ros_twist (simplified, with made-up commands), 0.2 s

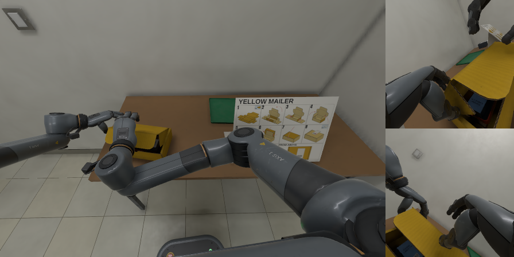R 519 185 956, 65 4 -76, 76 0 65, 52, tips 17 13 124, 27 81 125, 6 81 124, -16 81 121. L 628 273 855, 6 -46 -88, -63 67 -39, 52, tips 17 -12 124, 27 -81 125, 6 -81 125, -16 -81 121. Base. Head -7 49. Camera 127 -10 1378, 66 -8 -75, -12 -99 0

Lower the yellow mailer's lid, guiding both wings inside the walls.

right_twist: {linear: {x: 0.027, y: 0.113, z: -0.066}, angular: {x: -0.09, y: -0.17, z: -0.23}}
right_gripper: {position: 0.052}
right_thumb: {thumb_x: 0.000, thumb_y: 0.000, thumb_z: 0.000}
right_index: {index_x: 0.000, index_y: 0.000, index_z: 0.000}
right_middle: {middle_x: 0.000, middle_y: 0.000, middle_z: 0.000}
right_ring: {ring_x: 0.000, ring_y: 0.000, ring_z: 0.000}
left_twist: {linear: {x: 0.000, y: 0.000, z: 0.000}, angular: {x: 0.00, y: 0.00, z: 0.00}}
left_gripper: {position: 0.050}
left_thumb: {thumb_x: 0.000, thumb_y: 0.000, thumb_z: 0.000}
left_index: {index_x: 0.000, index_y: 0.000, index_z: 0.000}
left_middle: {middle_x: 0.000, middle_y: 0.000, middle_z: 0.000}
left_ring: {ring_x: 0.000, ring_y: 0.000, ring_z: 0.000}
cmd_vel: {linear: {x: 0.000, y: 0.000}, angular: {z: 0.00}}
head: {pan: 0.00, tilt: 0.00}
